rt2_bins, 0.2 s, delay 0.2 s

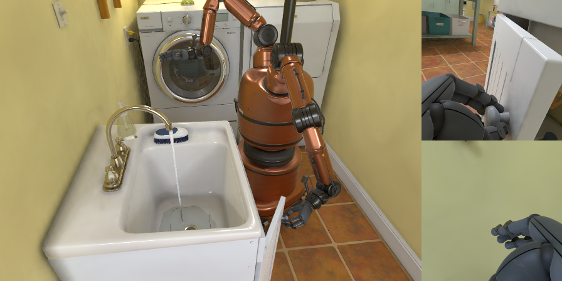R 544 -85 1070, 51 86 7, 86 -50 -11, 81, tips 13 -10 103, 18 89 104, 3 90 105, -11 90 102. L 123 622 629, 83 -21 -52, -25 -97 0, 10, tips 10 -32 102, 18 -54 105, 3 -56 106, -11 -50 102. Camera 457 1294 1483, -7 -82 -56, -99 10 -2

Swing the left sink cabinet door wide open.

0 128 128 128 128 128 128 0 128 128 128 128 128 128 128 128 128 128 128 128 125 129 129 128 128 128 148 129 137 129 128 122 128 128 124 128 128 124 128
